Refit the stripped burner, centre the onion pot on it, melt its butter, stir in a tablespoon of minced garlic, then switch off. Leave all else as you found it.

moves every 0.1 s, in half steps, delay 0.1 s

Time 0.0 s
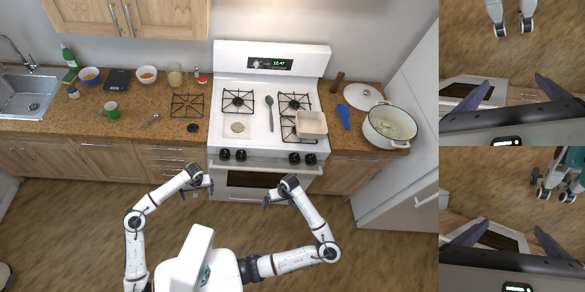C557 R577809362500600500402500478128e614769303 L478809373500600500402500478128e422754325

hold
R500496500 L500496500
R500488500e500488500 L500488500e500488500
R500478500e500476500 L500476500e500474500
R500466500e500466500 L500466500e500464500
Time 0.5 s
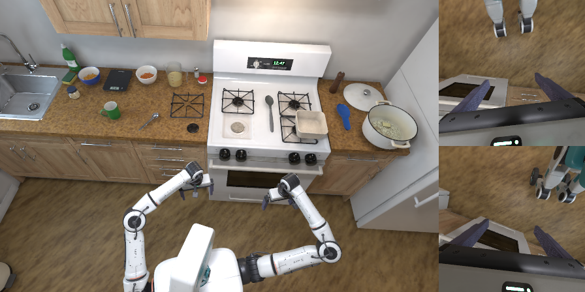C557 R577807362500600500402500478128e614768303 L478806373500600500402500478128e422753325

R500456500e500458500 L500458500e500460500
R500448500e497452500 L500448500e502456499
R500450500e497452500 L500450500e502456499
R500458500e499458498 L500458500e500458500
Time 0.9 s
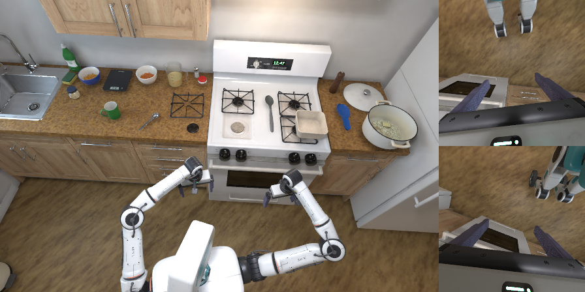C557 R577797362500600500402500478128e614759303 L478796373500600500402500478128e422744325

R500462500e500460500 L500462500e500460500
R500460500e500460500 L500460500e500460500
R500458500e500460500 L500458500e500460500
R500462500e500462500 L500462500e500460500
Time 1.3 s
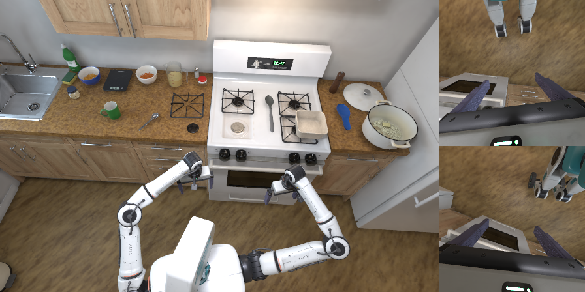C557 R577788362500600500402500478128e613749303 L478787373500600500402500478128e422735324

R500462500e500462500 L500462500e500462500
R500464500e500464500 L500464500e500462500
R500462500e500462500 L500464500e500462500
R500462500e500462500 L500462500e500462500
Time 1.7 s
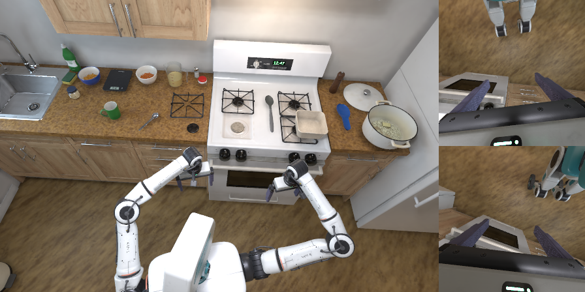C557 R577779362500600500402500478128e614740303 L478778373500600500402500478128e422726324

R500464500e500462500 L500462500e500462500
R500464500e500464500 L500464500e500462500
R500464500e501464502 L500464500e498464501
R500462500e500462500 L500462500e498462501
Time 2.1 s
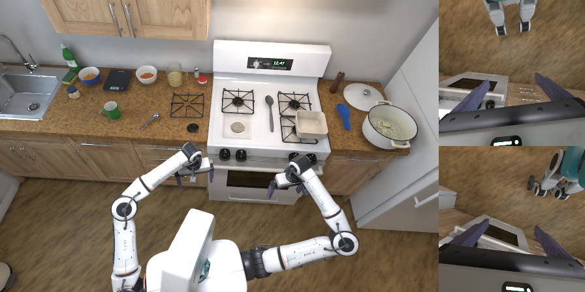C557 R577771362500600500402500478128e614732303 L478770373500600500402500478128e422717324

R500464500e500462500 L500464500e498462501
R500472500e503470500 L500472500e497464502
R500484500e504482502 L500484500e497476502
hold
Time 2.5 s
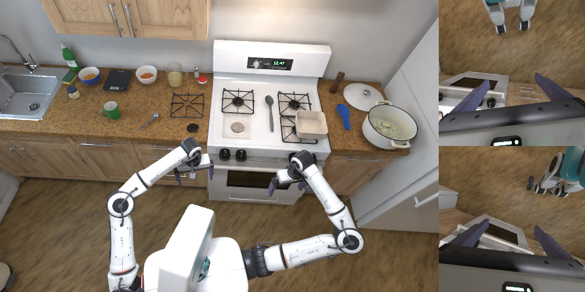C557 R577764362500600501402501478128e614724303 L478763373500600500402500478128e422709325

L500500500
hold
hold
hold
L473508507503470500500
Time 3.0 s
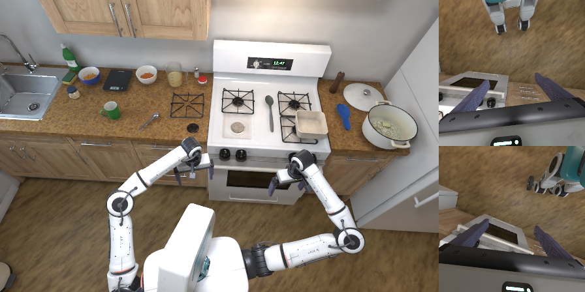C557 R577764362500600500402500478128e614723303 L478763373500600500402500478128e421708325

L447520515507440503500
L437522518508430501500
L437522515508428501500e462484481
L437522515508428504500
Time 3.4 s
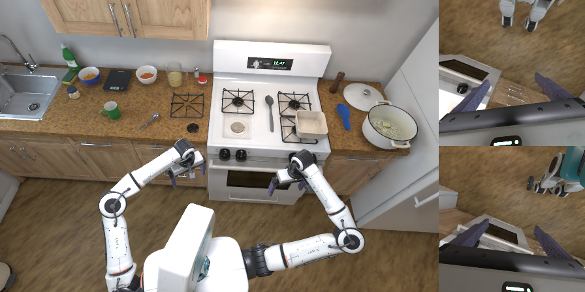C557 R577763362500600500402500478128e614723303 L469766376498600504417501445128e414707323

L437522515508430504500
L437522515508430501500
L436522516508430501500
L437522515508430504500e488490486
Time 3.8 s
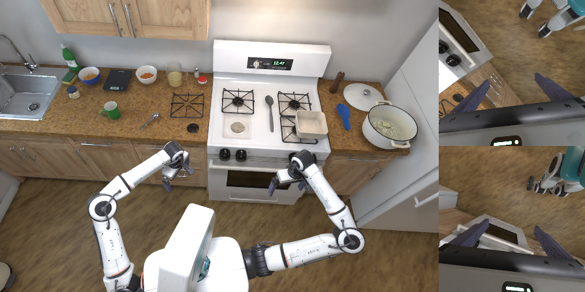C557 R577764362500600500402500478128e614723303 L456771379494600507452503412128e407704319

L436522514508428504500e494490487
L439522514510430503500e491494491
L438522512508430501486e490498493
L439522514509430496500e477502492
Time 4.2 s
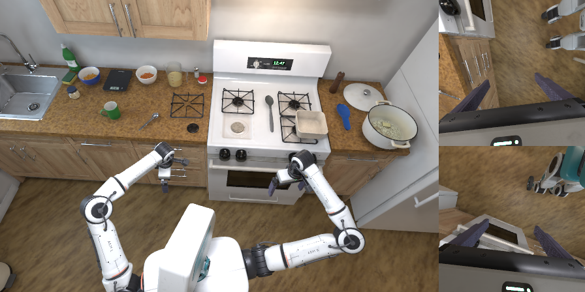C557 R577764362500600500402500478128e614723303 L442776382487599508505509401128e405703317

L440522516512432489472e455514492
R500500500 L440524516515432487500e447520491
L440524516515432487460e446524489
L443522516514432488477e450522489
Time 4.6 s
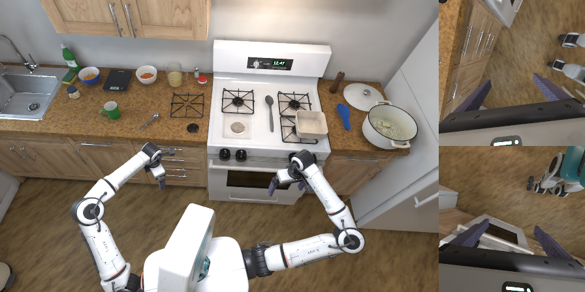C557 R577764362500600500402500478128e614723303 L427782386488599510561515422109e396705315

L443522516514432488484e450526489
L440522516515432487500e454524486
L438522517515432487486e455528485
L438522517514432488500e461526486
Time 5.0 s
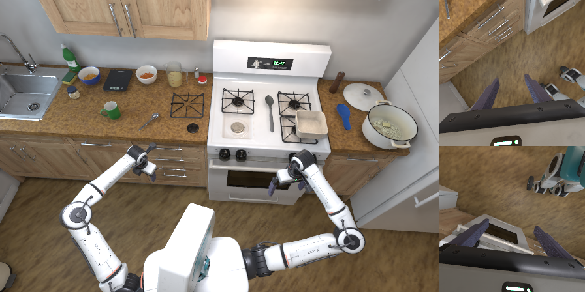C557 R577764362500600500402500478128e614723303 L415786389491599515590514459072e385711312

L441522517515432487486e462530488
L441522517515430487500e466524487
L443520516514436488500e473522490
L464512508508462494500e483514493
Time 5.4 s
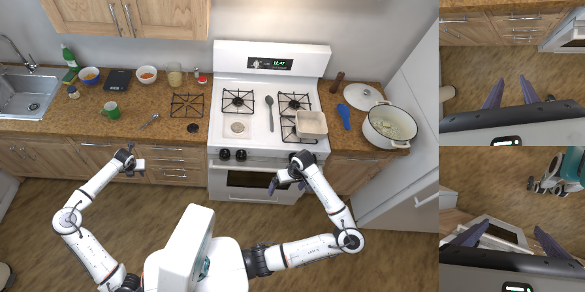C557 R577764362500600500402500478128e614723303 L402791393492597521599505512044e377717310

L490504503503486498500
hold
hold
hold
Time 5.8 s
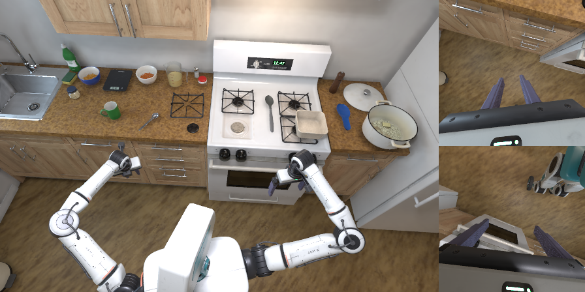C557 R577763362500600500402500478128e614723303 L395794394491597524593499536044e374719309

hold
hold
R500502500501502502500
R499508498500506503500
R499514498497510507500
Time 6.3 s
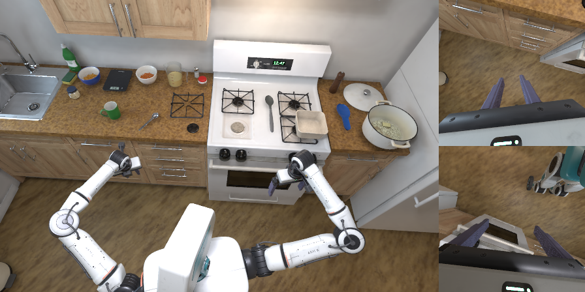C557 R577764362500600501402500479128e614724303 L396794394491597524593500536044e375719309

R497518500499512508500
R494522499498516511500
R489528498498520514500e511538502
R483532500494520516500
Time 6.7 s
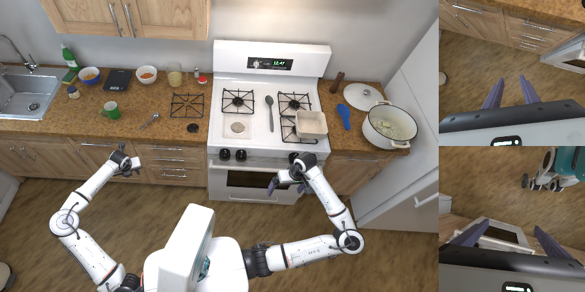C557 R576768362493600500401493488128e617730303 L396793394491597524593500536044e375719309

R475536503494522519500
R466538504492524520500
R456540504489524520500e505564524
R446540507487524519500e499566533
